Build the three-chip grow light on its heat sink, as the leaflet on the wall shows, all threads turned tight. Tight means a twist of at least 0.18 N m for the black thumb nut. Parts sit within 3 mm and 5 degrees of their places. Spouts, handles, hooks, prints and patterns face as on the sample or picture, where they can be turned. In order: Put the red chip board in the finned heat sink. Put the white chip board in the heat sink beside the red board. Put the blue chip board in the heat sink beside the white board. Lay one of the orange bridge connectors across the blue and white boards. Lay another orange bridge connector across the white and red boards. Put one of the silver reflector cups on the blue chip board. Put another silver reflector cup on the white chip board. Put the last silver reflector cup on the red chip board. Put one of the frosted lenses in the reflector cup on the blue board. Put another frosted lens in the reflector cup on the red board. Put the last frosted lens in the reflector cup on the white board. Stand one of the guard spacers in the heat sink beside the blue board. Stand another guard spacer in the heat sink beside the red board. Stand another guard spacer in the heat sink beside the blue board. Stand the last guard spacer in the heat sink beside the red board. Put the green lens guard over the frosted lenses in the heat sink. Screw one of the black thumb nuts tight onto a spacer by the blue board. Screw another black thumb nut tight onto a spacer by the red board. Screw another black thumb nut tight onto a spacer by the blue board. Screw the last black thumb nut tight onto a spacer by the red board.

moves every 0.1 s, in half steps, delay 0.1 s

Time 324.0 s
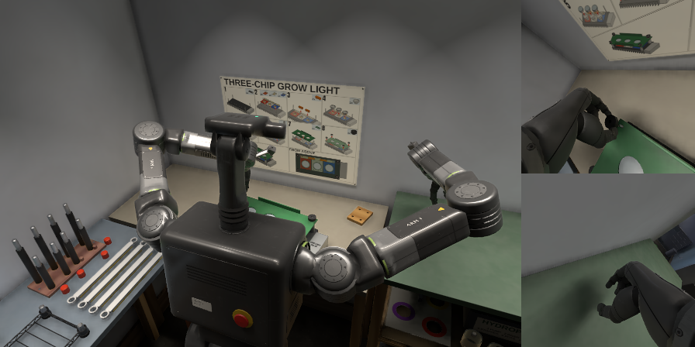C533 R637686482500600500599500510020t515522624i515572626m506543574r490540566l479539560e608626400 L472690524500600500545500411013t515473624i515435626m507455563r490458556l478459551e407623495

hold
L499508497
L499518496502500501500
L499524496
L501522496504500501500
L501518496
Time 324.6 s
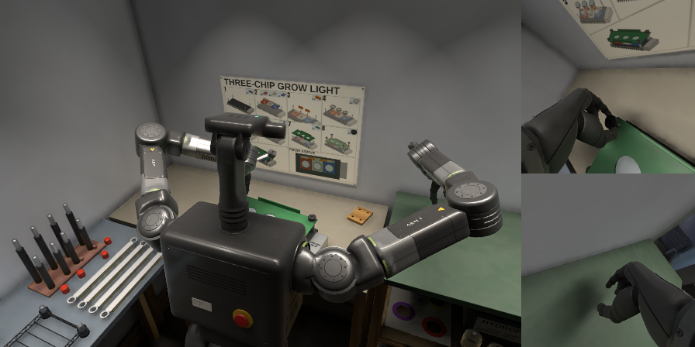C533 R637686482500600500599500510020t515522624i515572626m506543574r490540566l479539560e608626400 L472694524500600501545501411013t515473624i515435626m507455563r490458556l478459551e407624496

L499512497
L496508499
L496506499
hold
hold
